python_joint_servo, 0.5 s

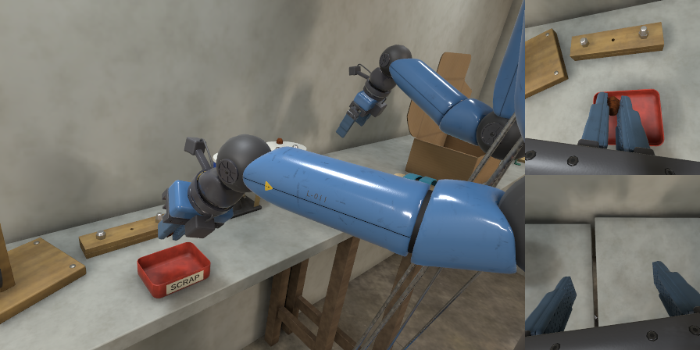R joints 25 -10 122 0 -84 156, 432 -383 193, 43 -21 -88, -7 -98 20, 94. L joints 5 -21 110 1 -48 148, 445 247 100, 65 5 -75, -32 -89 -33, 15. Torso joints 760. Camera 36 544 431, 55 -73 -40, -77 -64 10
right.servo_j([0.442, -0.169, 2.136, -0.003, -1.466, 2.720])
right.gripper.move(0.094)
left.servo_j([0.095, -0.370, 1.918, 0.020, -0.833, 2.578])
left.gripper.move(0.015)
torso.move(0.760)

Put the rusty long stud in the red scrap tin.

left.servo_j([0.118, -0.371, 1.870, 0.044, -0.771, 2.552])
left.gripper.move(0.000)
